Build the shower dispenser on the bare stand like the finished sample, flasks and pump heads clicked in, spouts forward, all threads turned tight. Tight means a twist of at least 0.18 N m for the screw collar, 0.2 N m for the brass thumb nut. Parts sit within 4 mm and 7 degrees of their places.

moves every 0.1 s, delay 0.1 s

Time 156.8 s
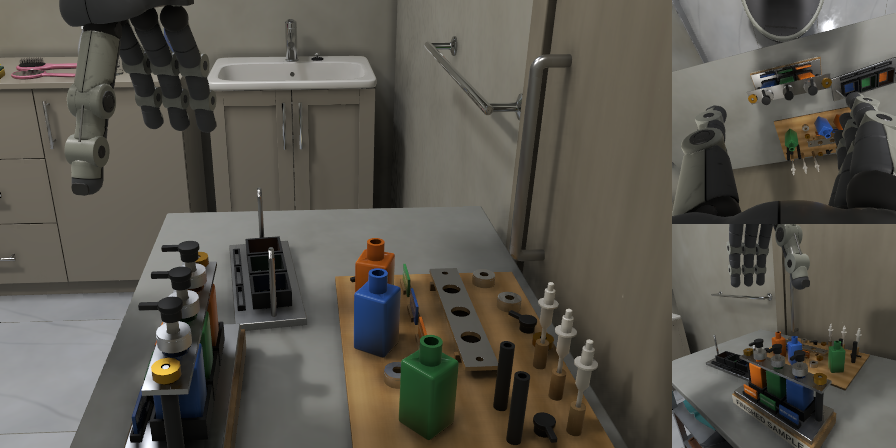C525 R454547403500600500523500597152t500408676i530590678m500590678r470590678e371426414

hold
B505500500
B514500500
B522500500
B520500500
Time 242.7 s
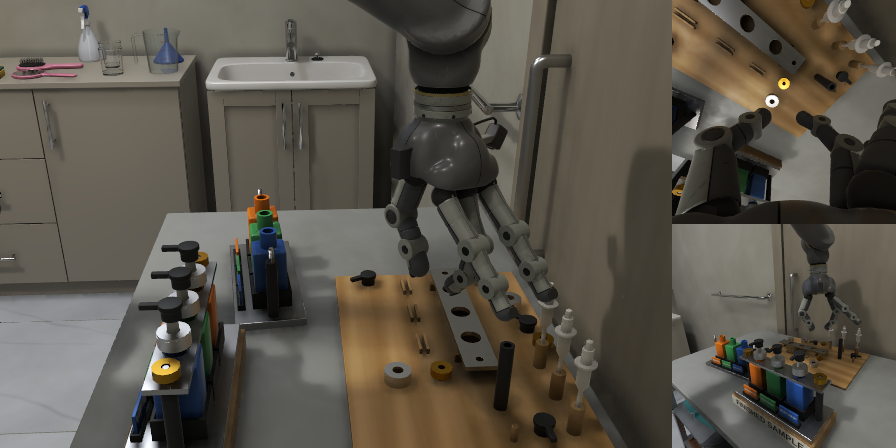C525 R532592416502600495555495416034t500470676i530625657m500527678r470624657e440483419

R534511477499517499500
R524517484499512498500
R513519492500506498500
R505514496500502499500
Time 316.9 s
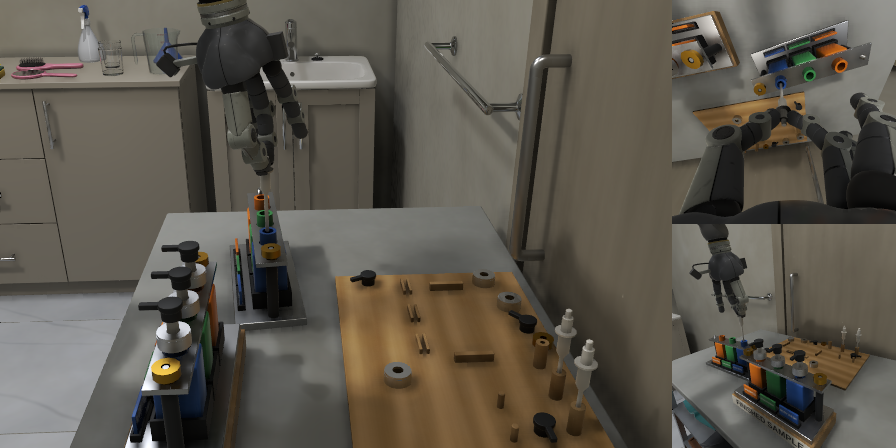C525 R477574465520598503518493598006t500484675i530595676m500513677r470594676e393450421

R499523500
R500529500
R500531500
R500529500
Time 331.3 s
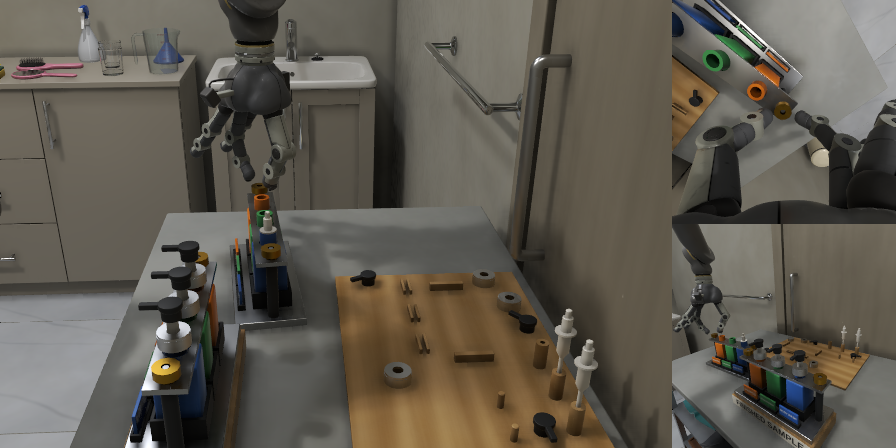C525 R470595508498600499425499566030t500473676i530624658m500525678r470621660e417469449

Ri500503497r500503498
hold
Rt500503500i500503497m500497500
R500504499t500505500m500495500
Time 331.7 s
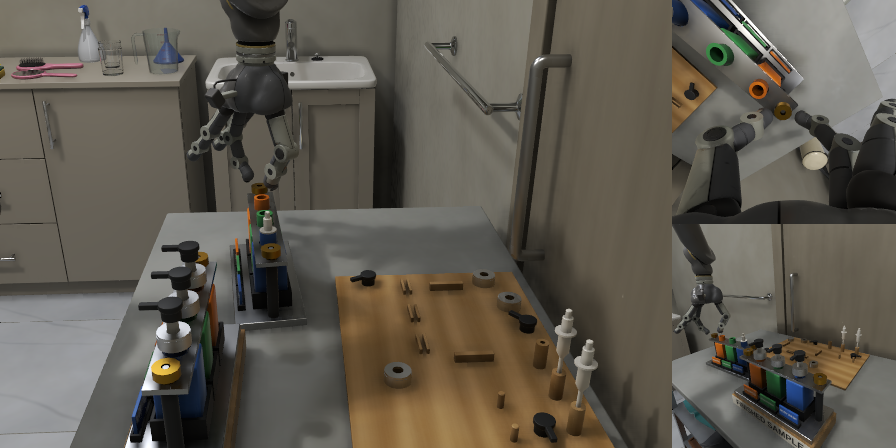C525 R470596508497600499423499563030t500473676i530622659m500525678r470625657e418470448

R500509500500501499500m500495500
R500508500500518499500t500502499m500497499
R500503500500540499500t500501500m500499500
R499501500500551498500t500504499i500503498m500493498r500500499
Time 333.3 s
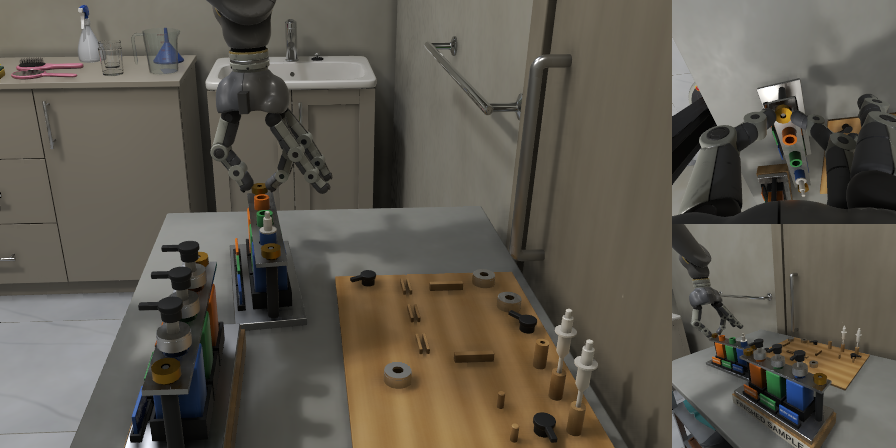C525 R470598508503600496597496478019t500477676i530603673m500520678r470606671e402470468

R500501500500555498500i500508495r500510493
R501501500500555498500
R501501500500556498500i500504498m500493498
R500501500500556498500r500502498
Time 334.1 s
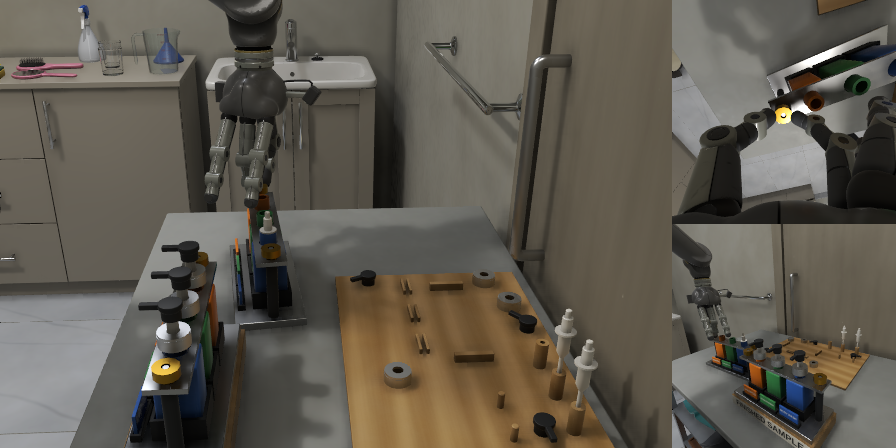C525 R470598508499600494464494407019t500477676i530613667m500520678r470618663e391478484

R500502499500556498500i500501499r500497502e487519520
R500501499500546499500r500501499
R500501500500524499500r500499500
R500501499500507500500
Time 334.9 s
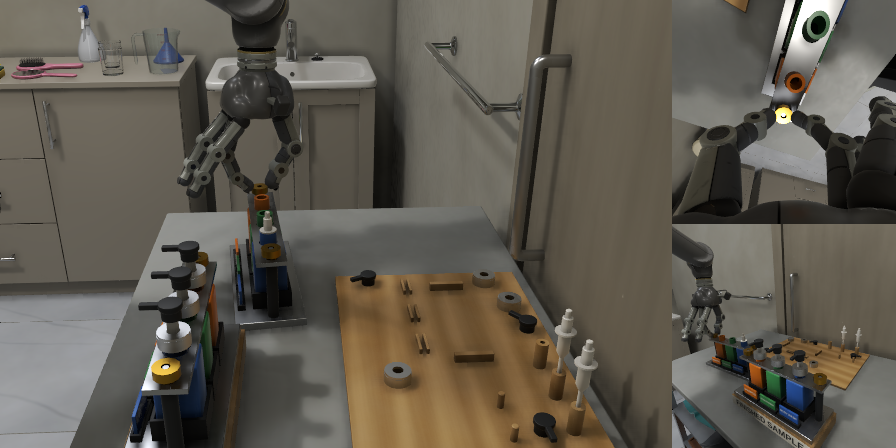C525 R470598508497600495410495456019t500477676i530613666m500520678r470613666e386486492

R500495499500467501500t500499500m500501500
R500498499499453502500i500502499m500503500r500502499
R500499500499446502500i500506495m500503501r500507495
R500499500500446502500i500508494r500509494
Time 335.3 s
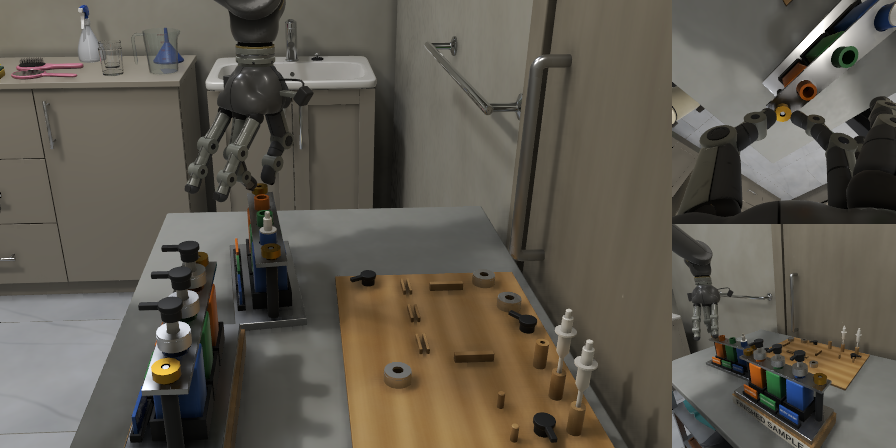C525 R470597507499600493448493415019t500477675i530615665m500520677r470614665e388481487

R500499500500446502500i500508494r500508494
R500500500500446502500i500506495m500501500r500505496
R500500500500446502500r500502498
R500500500500446502500i500502498r500501499
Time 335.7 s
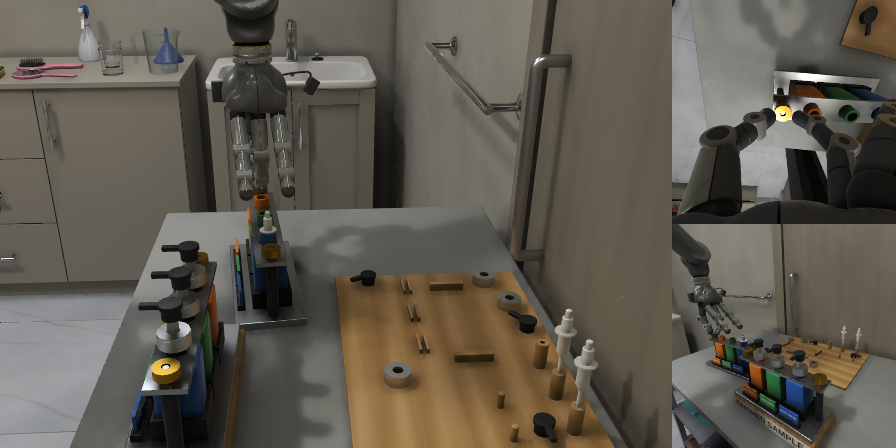C525 R470597508501600493529493405021t500477675i530623659m500521678r470624658e393475479

R500499500500446502500r500502498
R500499500500446502500i500504496
R500500499500447502500t500499500
R500500499500447502500
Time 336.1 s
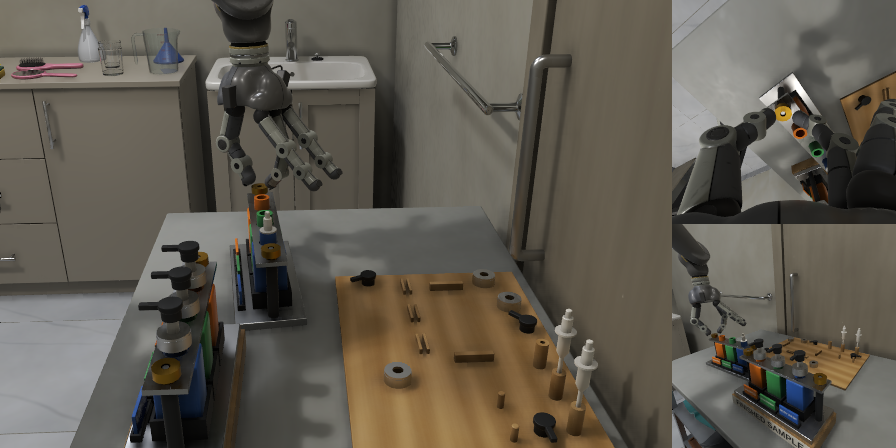C525 R471596508504600495591494458022t500477675i530622659m500522678r470622659e398470471

R500500500500446502500e510495486
R500499500500446502500i500504496
R499500500499446502500
R500500499499446502500
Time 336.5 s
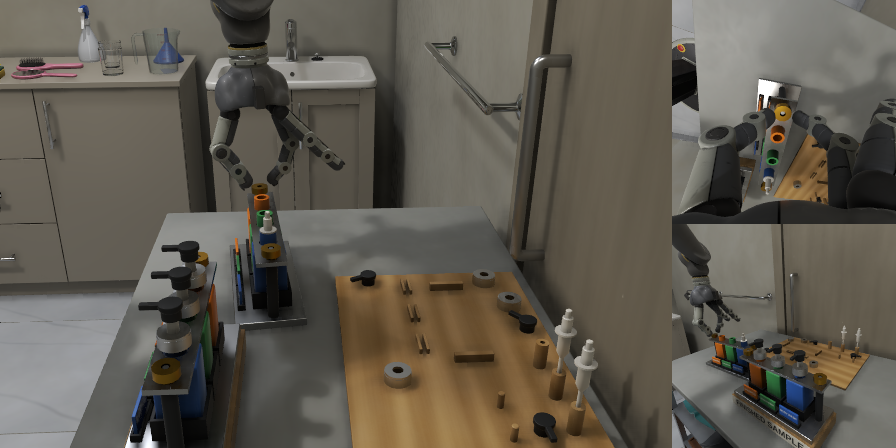C525 R471596508504600498592497539023t500476676i530622660m500522678r470622659e403468464

R500500499500447502500
R500500500500448502500
R500500500500449502500
R500500500500449502500
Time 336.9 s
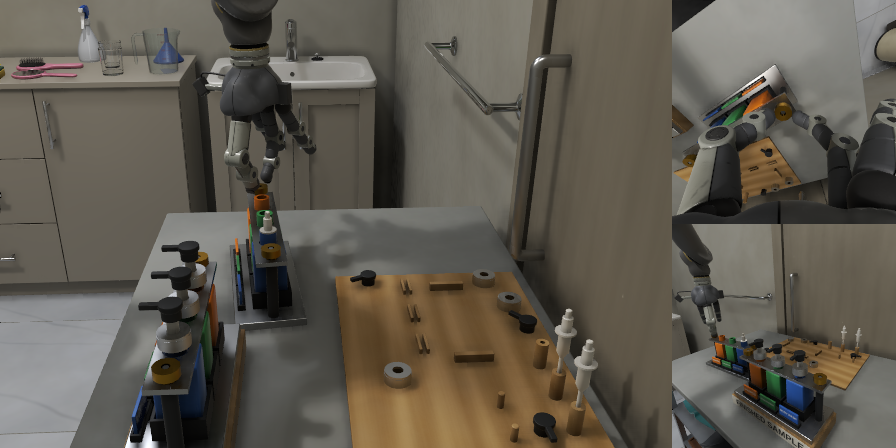C525 R470597508502600500534500594023t500476676i530622660m500522678r470622659e409467457

R500500500499449502500
R500500500499449502500e511504491
R500500500500448502500
R500500500500449502500
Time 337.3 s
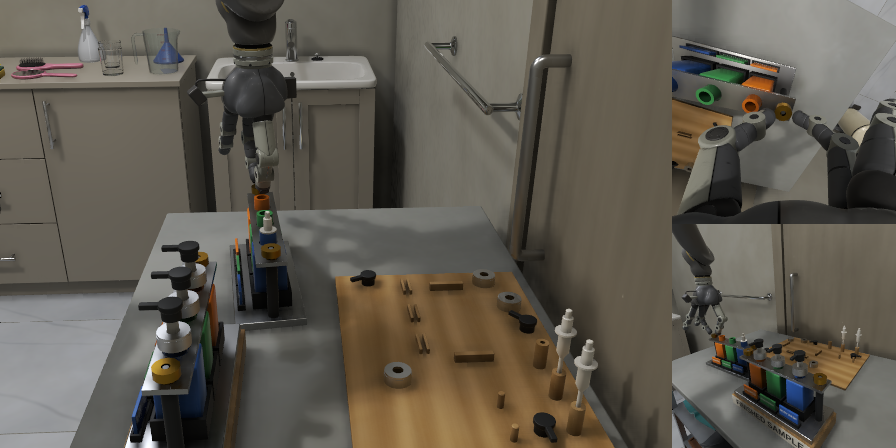C525 R470597508499600499457500590023t500476676i530622660m500522678r470623659e415469452

R500500499500463502500
R500500499500483501500
hold
hold
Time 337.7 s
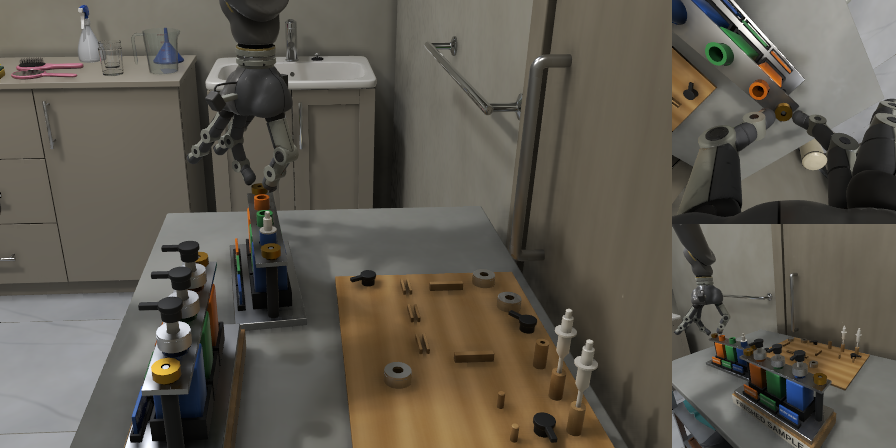C525 R470597508498600499422499562023t500476676i530622660m500522678r470623659e419470448

R500500500i500503497m500499500r500502498
R500504500t500501500m500497499
R500507500500504500500t500505498i500501499m500491497r500500499
R500505500500523499500t500501500i500503497m500497499r500503498
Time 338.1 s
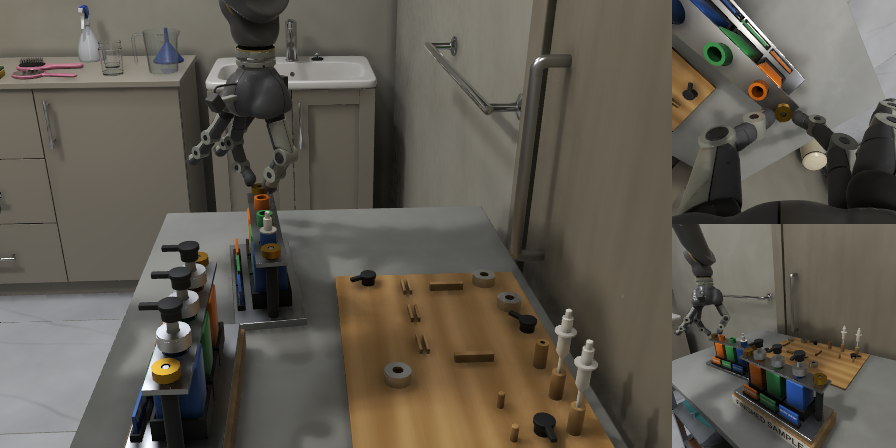C525 R470598508498600499423499564021t500476675i530621660m500520678r470622660e419470448

R500502500500543498500t500504499i500502499m500494498r500501499
R499502499500552498500i500500499r500500499
R500501500500554498500i500499501r500496503e485496514
R500501500501554498500i500495504m500495499r500494505
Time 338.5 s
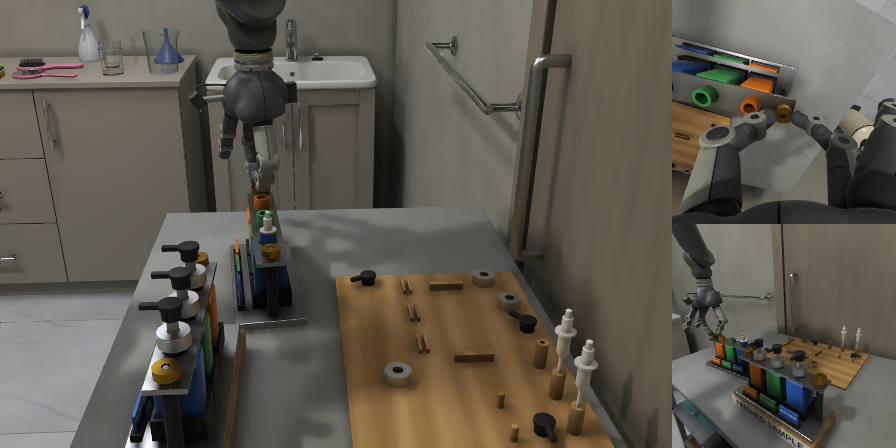C525 R470598508500600500476500597019t500477675i530620660m500519677r470621660e416469452

R500501500501553498500i500494505r500495504
R499501500500553498500i500497502r500495504
R499501500500553498500i500498501
R500501500500553498500i500498501e485501517
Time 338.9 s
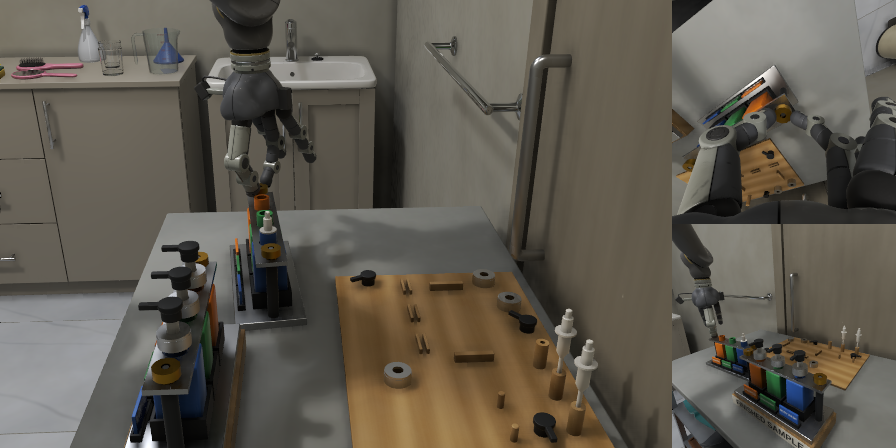C525 R471598508503600499555499584018t500477675i530616664m500519677r470615665e410468458

R500501500501553498500
R500502500501554498500
R500502500500555498500
R500501500500556498500
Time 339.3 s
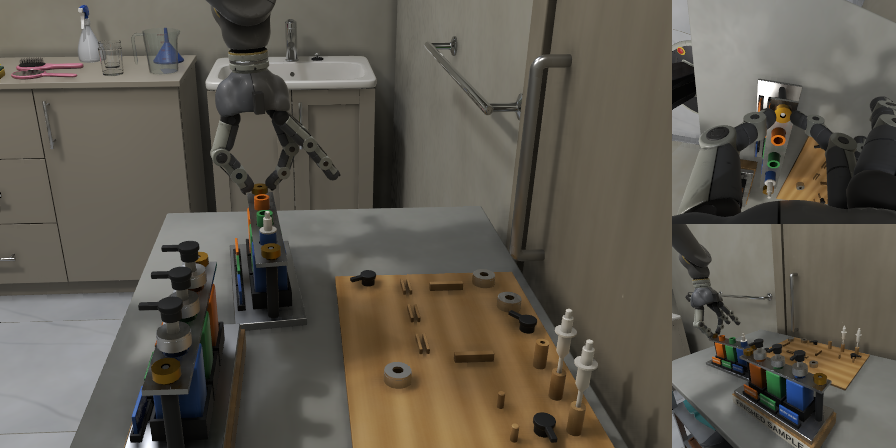C525 R471598508504600497599497517018t500477675i530614665m500519677r470614666e404469465

R500501500500556498500e485507520
R500502500500556498500
R500502501500556498500
R500501500500556498500
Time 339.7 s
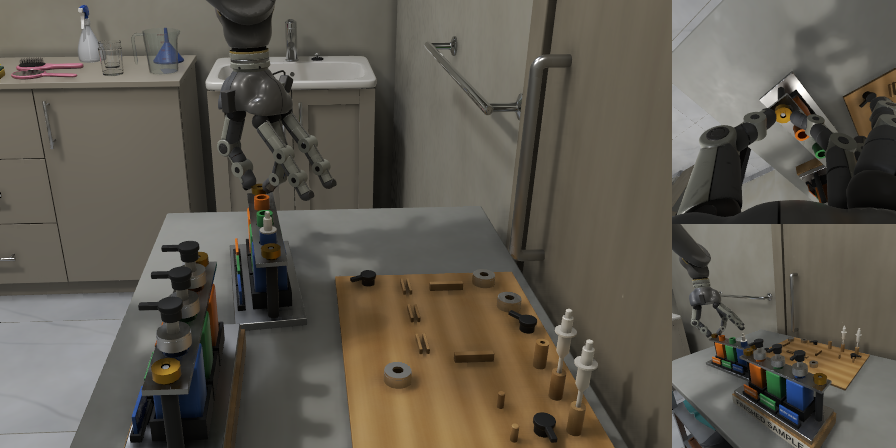C525 R470598508503600494577494436018t500477675i530614665m500519677r470614666e398472473

R500502500500556497500
R500502500500556497500
R500501500500556498500
R501502500500556498500e488517521
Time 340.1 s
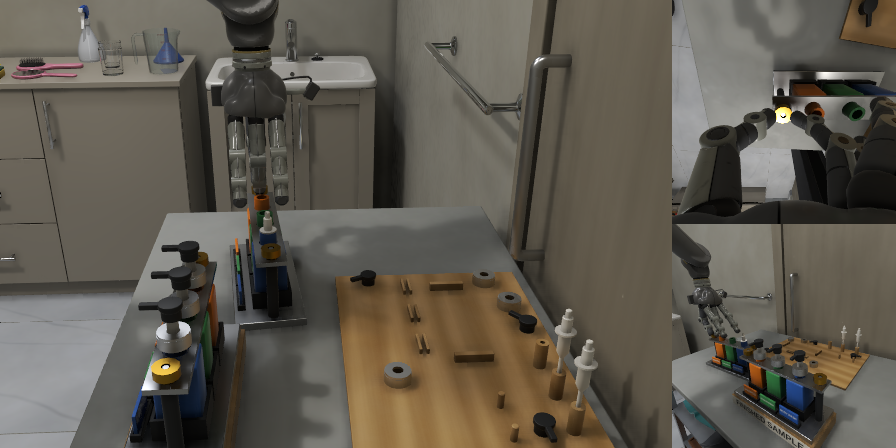C525 R470598508501600493502493400018t500477675i530614665m500519677r470614666e393476481

R500502500500556498500
R500502500500556498500
R500502499500556498500
R500501500500543499500
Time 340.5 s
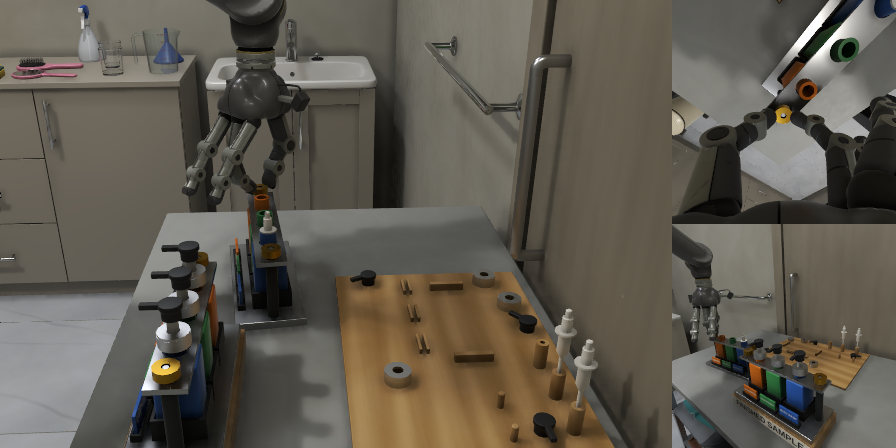C525 R470598508498600494425494434018t500477675i530614665m500519677r470614666e388483489

R500502500500520499500
R500502499
R500501499500500500500
hold
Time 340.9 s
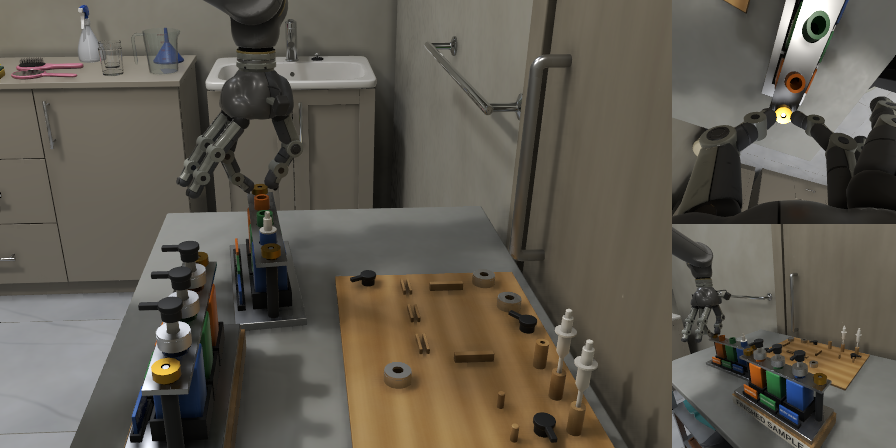C525 R470598508498600495409496458018t500478675i530614665m500519677r470614666e385486492

R500500499500496501500t500502499m500497499
R500496499500489501500t500499500m500499500
R500494499500475501500m500501500
R499496500500458501500m500501500
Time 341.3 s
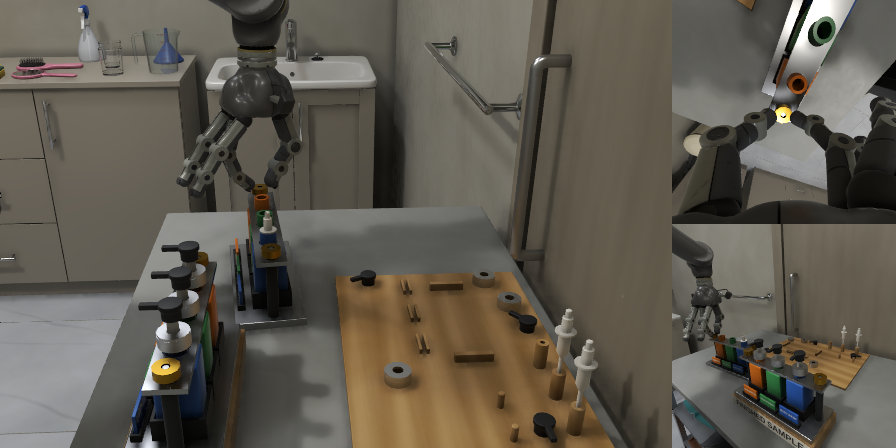C525 R470597508497600494416495447017t500478675i530614665m500518677r470614666e386485491

R500499500500449501500i500505497m500503501r500505496
R501500500500446502500t500499501i500507494r500508494
R500500500499446502500i500508494r500508493
R500499500500446502500i500504496r500506495
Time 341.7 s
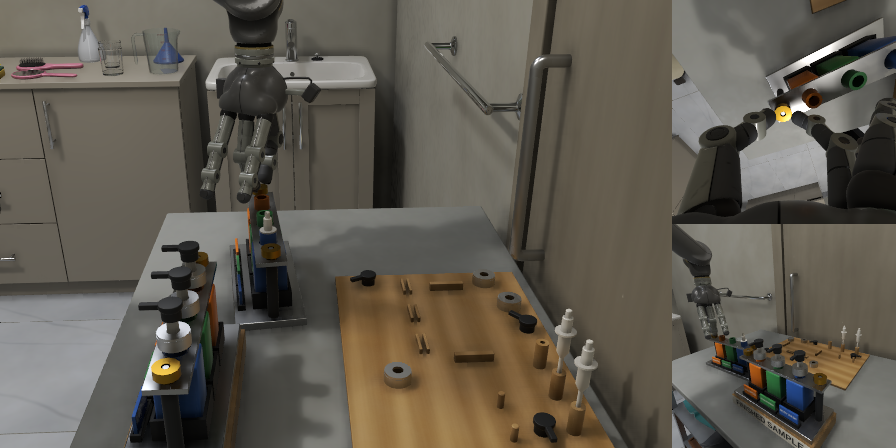C525 R471597508500600493478493403021t500477675i530620662m500521678r470620661e390479484

R499499500500446502500i500503497m500501500
R500499499500446502500i500505496r500505496
R500500500500446502500e509491485
R500500500500446502500i500505496r500503497
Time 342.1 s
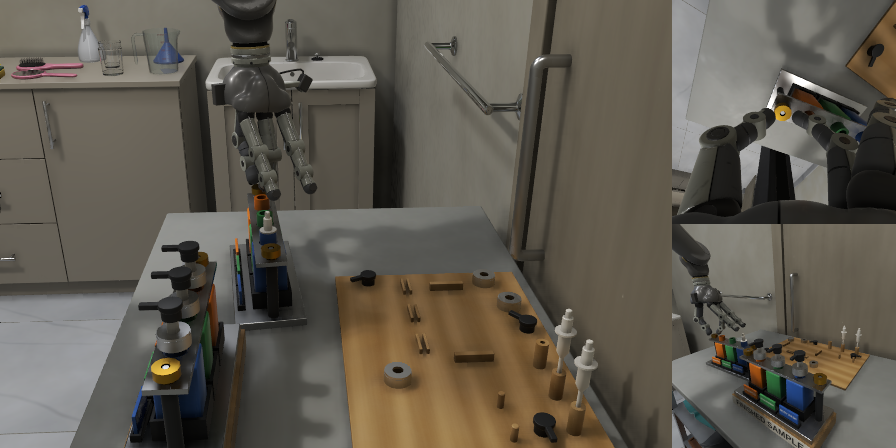C525 R470597508502600494558493418022t500476676i530620661m500521678r470623659e395473476

R500500500500446502500i500504496
R500500499500446502500i500502498
R500500500500446502500
R500499500500447502500
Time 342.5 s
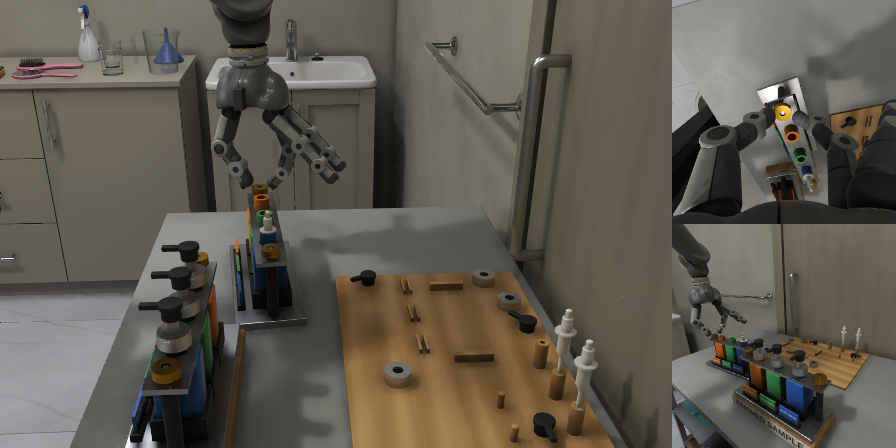C525 R471597508504600496599496489022t500476676i530624657m500522678r470624657e400470469

R500499500499447502500
R500500499499446502500
R500500500500446502500
R500500500500448502500e512499487
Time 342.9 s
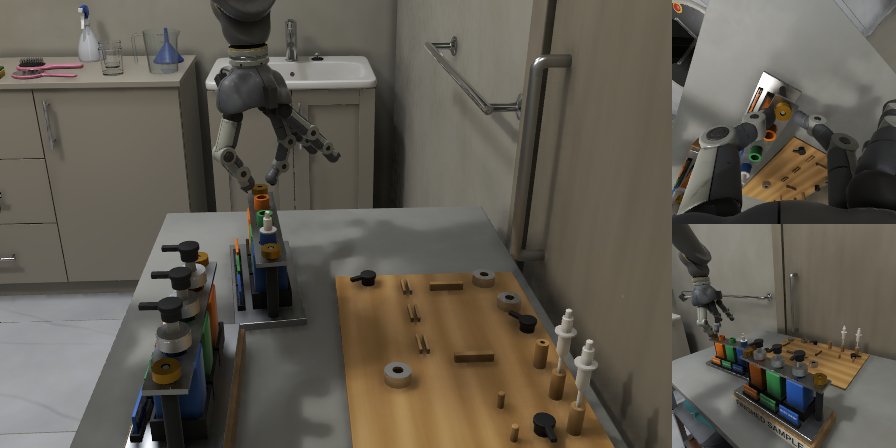C525 R471597508503600498575498566022t500476676i530625657m500522678r470625657e405468461

R500500499500449502500
R499500500500449502500
R500500500500449502500
R500500499499448502500
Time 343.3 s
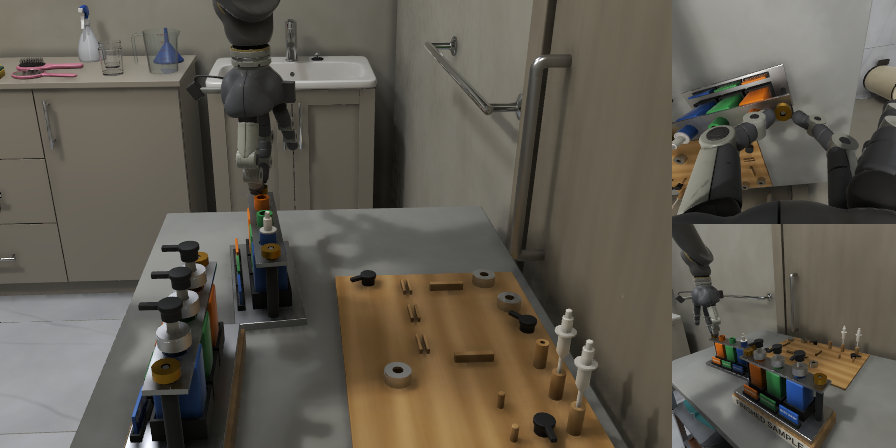C525 R470597508501600500506500600022t500476676i530625657m500522678r470625657e411468455

R500500500499448502500
R500500500500449502500
R500500500500454502500e509504493
R500500499500473501500
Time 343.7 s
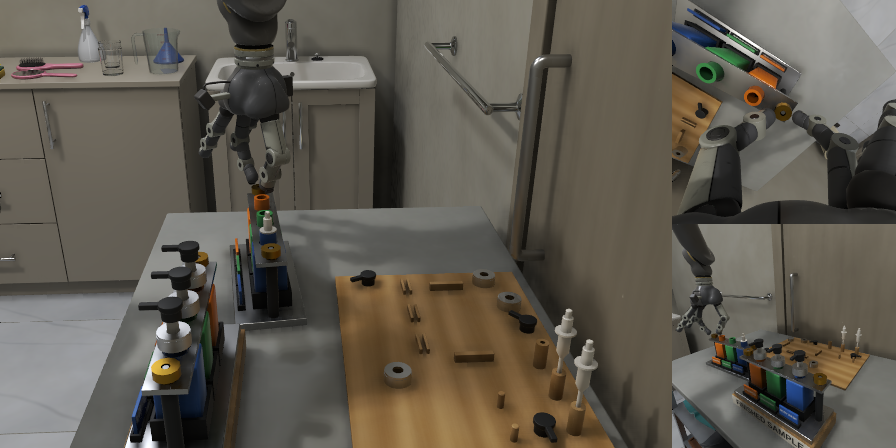C525 R470597508498600499433499574022t500476676i530625657m500522678r470625657e417469450

hold
R500500500500500500500
hold
Rt500501500m500499500
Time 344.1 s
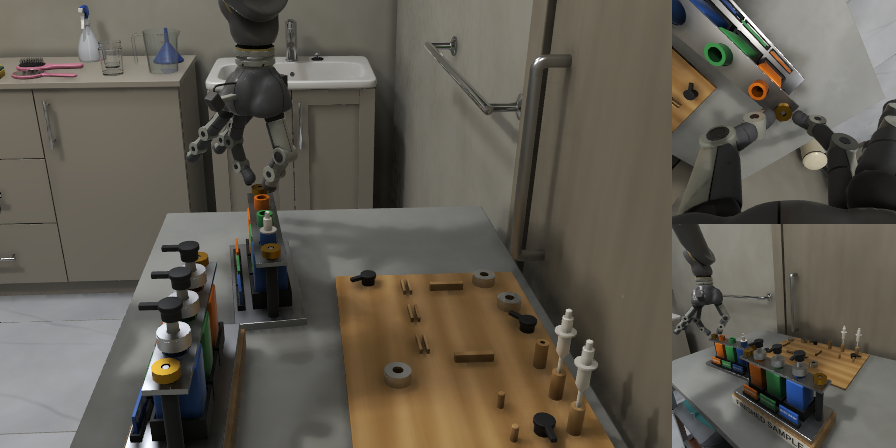C525 R470597508498600499422499563022t500476676i530625657m500522678r470625657e418470449

R500504500500500500500t500504499i500498502m500494498r500498502
R500507500500505500500t500501500i500500499m500499500r500501500
R500505500500525499500t500505499i500498502m500493498r500498502
R499503500500544499500t500504499i500496504r500496503
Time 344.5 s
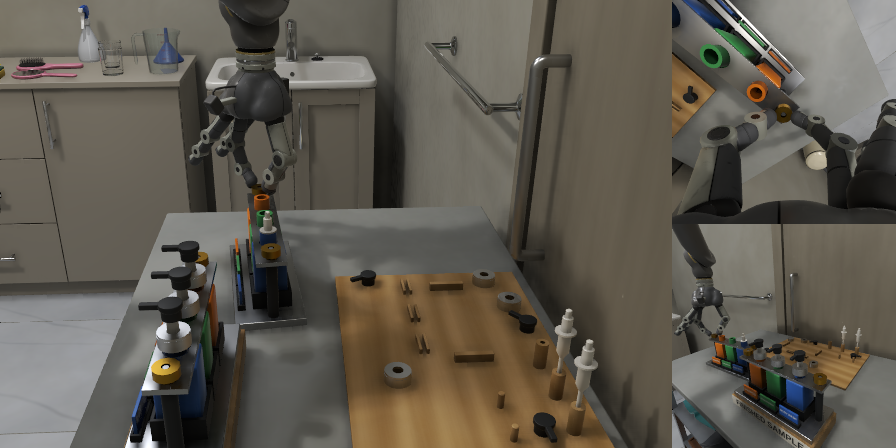C525 R471598508498600499428499569019t500478675i530623658m500520677r470625657e419470450

R499503500500552499500i500494505r500495504
R499502500500554498500i500495504
R499502500500554498500i500497502r500501499
R499502500501554498500i500496503
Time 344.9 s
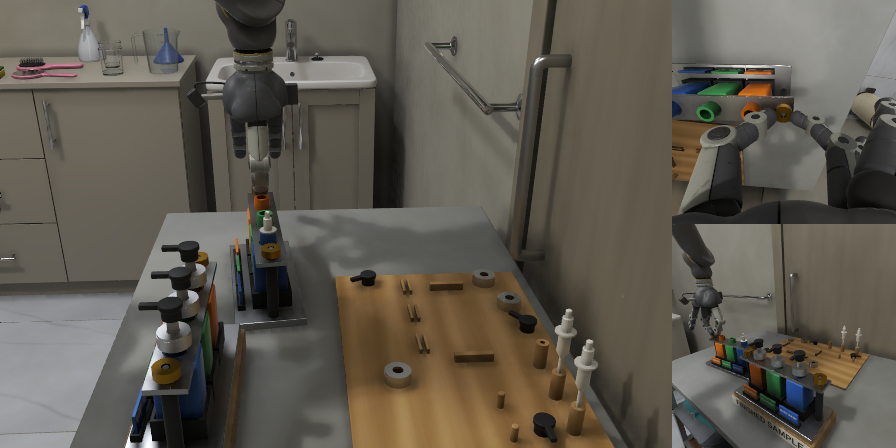C525 R471598508501600500498500600018t500478676i530618663m500519677r470615665e414469454

R499502500501554498500i500496503e484499516
R499502500500554498500
R499502501500554498500
R500502501500553498500
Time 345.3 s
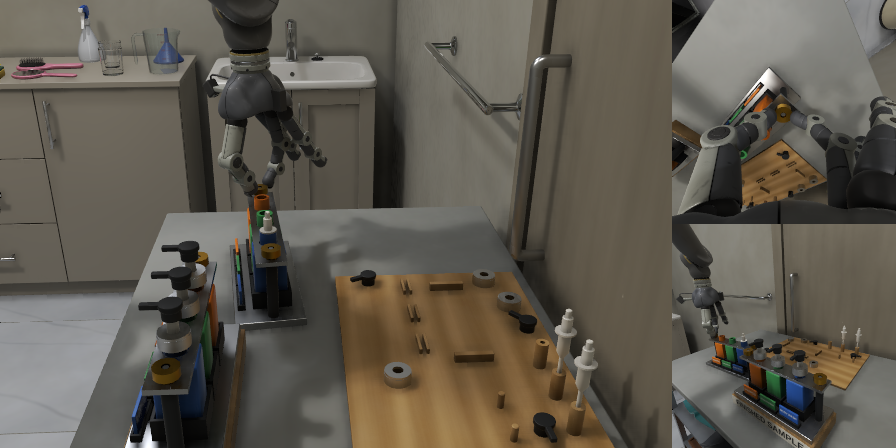C525 R471598508503600499572499569018t500478676i530614665m500519677r470615665e407468460

R500502500501554498500
R500502501501556498500
R500502501500556498500
R500502501500556498500e485508522
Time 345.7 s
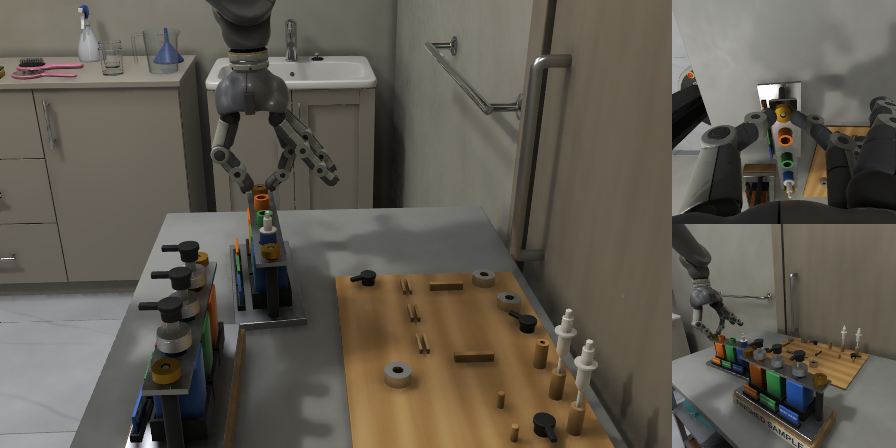C525 R470598507504600496600496493017t500478676i530614665m500518677r470615665e402470467

R500502501500556498500
R500502500500556497500
R500502500500557497500
R500502500500557498500
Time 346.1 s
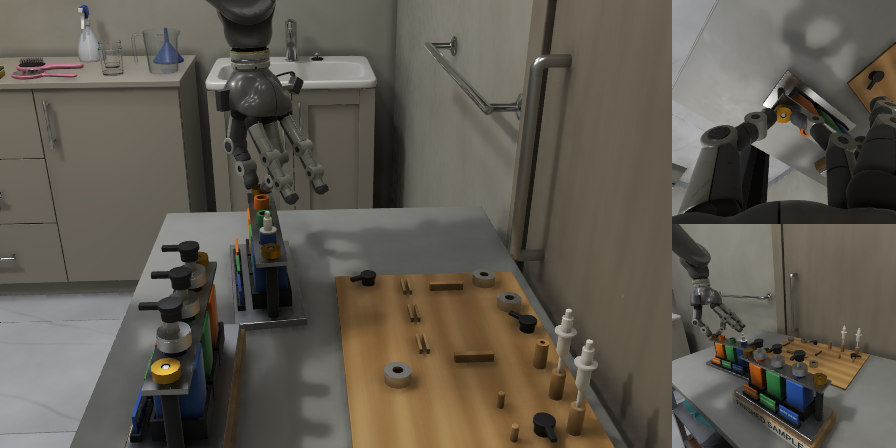C525 R470598508503600494560493420017t500478676i530614665m500518677r470615665e396473476

R501503500500556498500
R501502500500556498500
R500502499500557498500
R500503499500557498500e487518521
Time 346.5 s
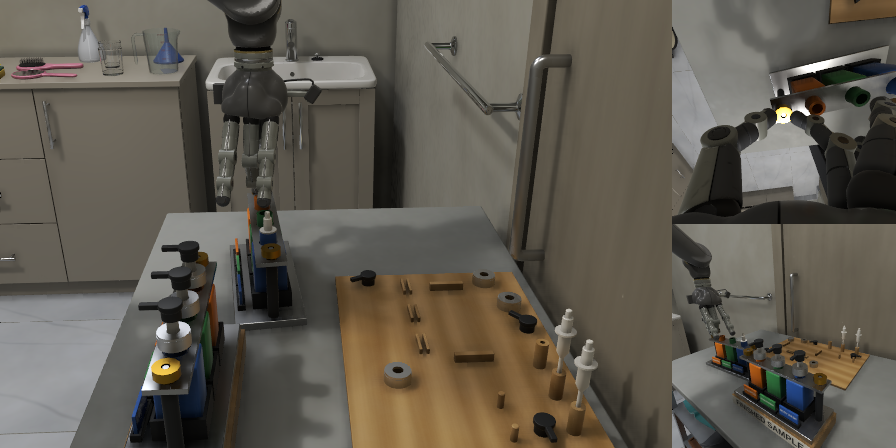C525 R470598508499600493479493403017t500478675i530614665m500518677r470615665e391478483

R500502499500556498500
R500502499500556498500
R500502499500542499500
R499502500500519499500
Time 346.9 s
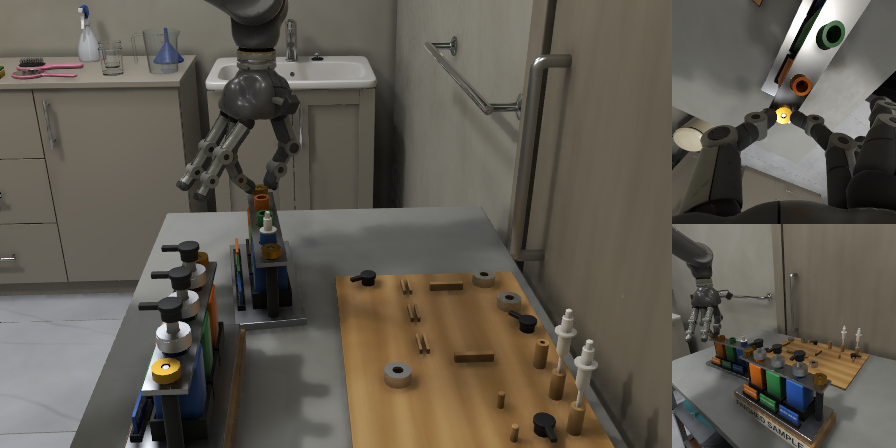C525 R470598508497600495414495450017t500478675i530614665m500518677r470615665e386485491

hold
hold
R500502500500498501500
R500498499500492501500t500502499m500498499r500502499
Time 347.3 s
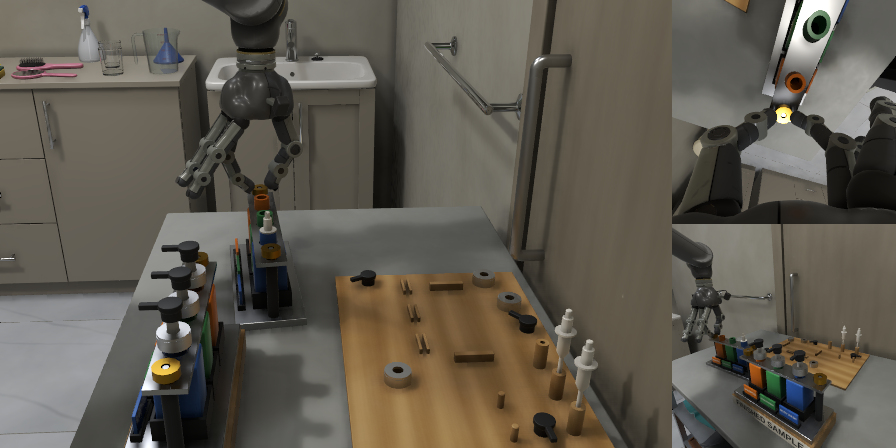C525 R470598508498600495410496457017t500478675i530614665m500518677r470615665e385487493

R500495499500484501500t500499500m500501500r500501500
R499496499499468501500
R500498500499452501500i500501499r500501500
R500499500500446502500t500498501i500506496m500502501r500505496
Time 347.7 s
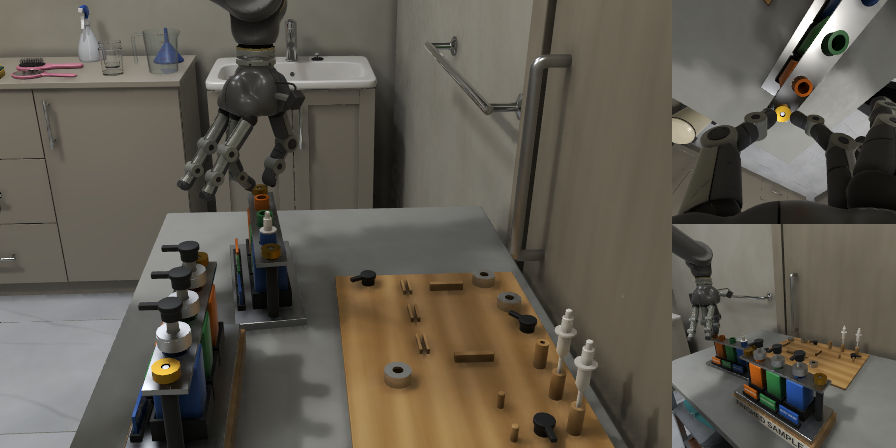C525 R470597508498600493432494427017t500478675i530614665m500519677r470615665e386484490

R500499500500446502500i500508494m500502501r500507494
R500500500500446502500i500508494m500502501r500507494
R500500500500446502500t500499500r500504496
R500500500500446502500i500502498r500504496
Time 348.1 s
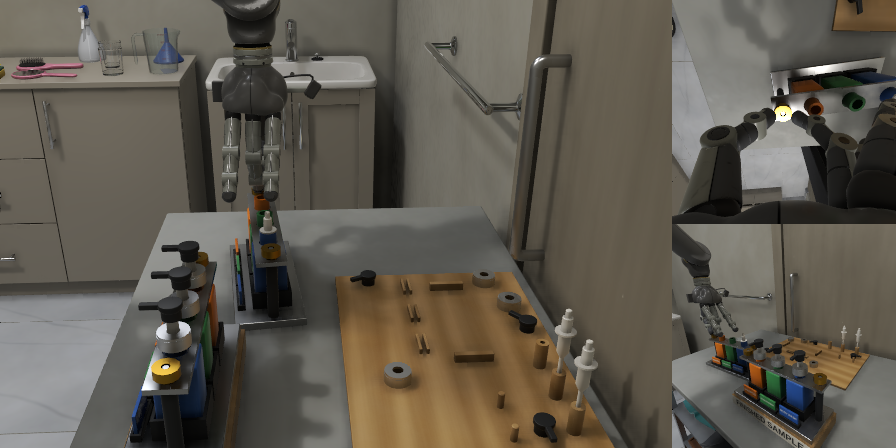C525 R470597508501600493509493401021t500477676i530623659m500521678r470621661e391477482

R500499500500446502500i500502498m500501500r500505496
R500499500500446502500r500503497
R500500499500446502500i500504497r500505496e510492485
R500500499500446502500r500502498
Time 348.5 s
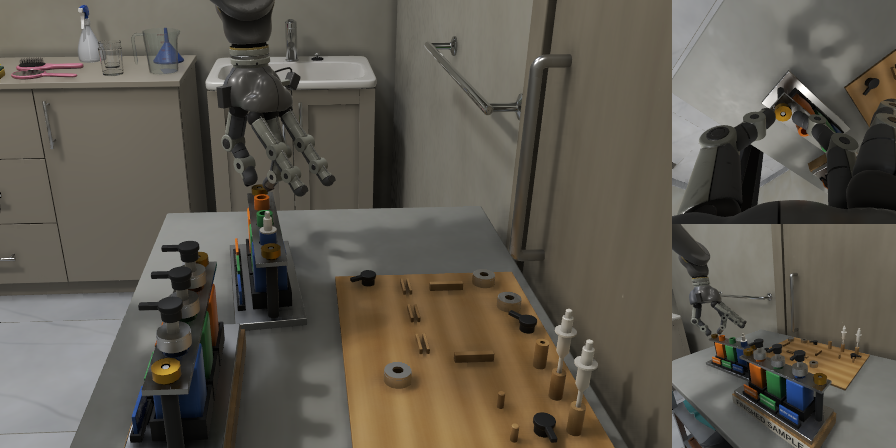C525 R471597508503600494580494441022t500476676i530622659m500521678r470623659e396472474

R500499500500446502500i500502498
R500499500500446502500
R500500500499446502500
R500500500499446502500
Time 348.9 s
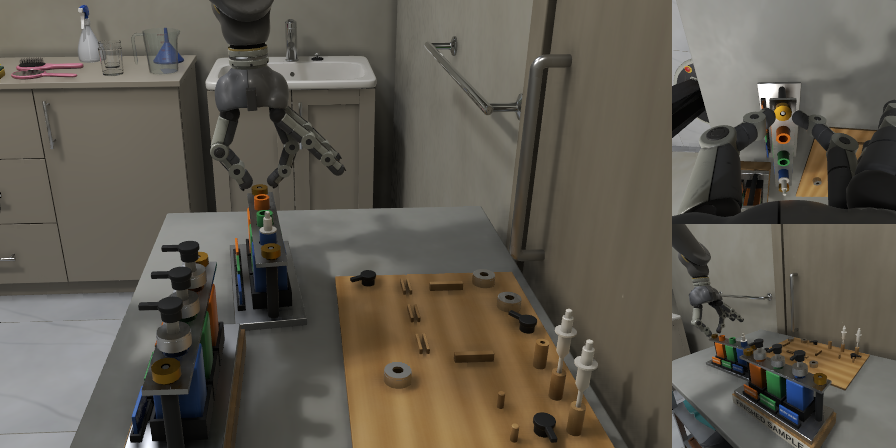C525 R471597508504600497598497520022t500476676i530625657m500522678r470624657e401469466

R500500500500446502500
R500500499500447502500
R500500499500448502500
R499500500500448502500e512501488
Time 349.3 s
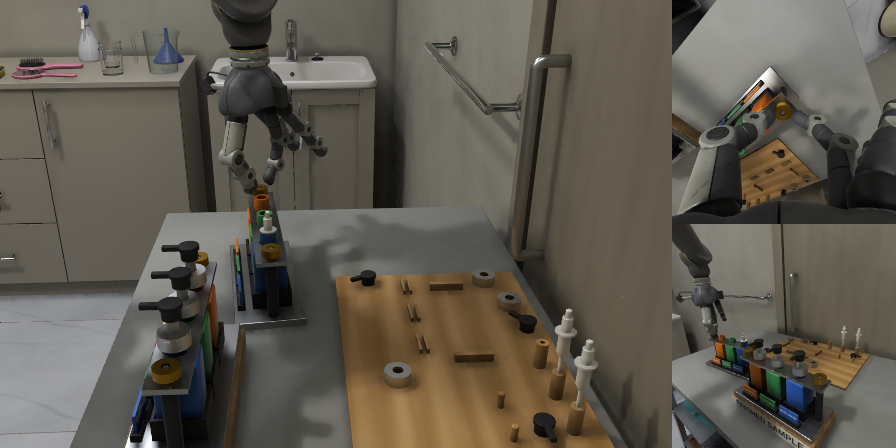C525 R471597508503600499551499586022t500476676i530625657m500522678r470625657e408468459

R500500500500448502500
R500500500499448502500
R500500499499449502500
R500500500500449502500
